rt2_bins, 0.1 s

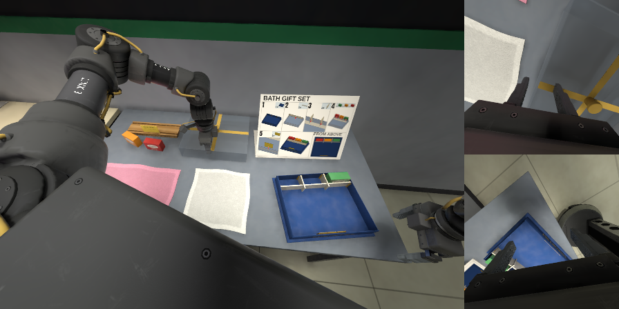R 400 -374 166, 0 0 -100, -100 0 0, 110. L 495 322 102, 0 0 -100, 90 43 0, 50. Base. Head 25 54. Camera 116 31 684, 53 25 -81, 42 -91 0

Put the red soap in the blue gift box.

0 128 128 128 128 128 128 0 124 146 127 128 128 123 140 128 128 128 128 128
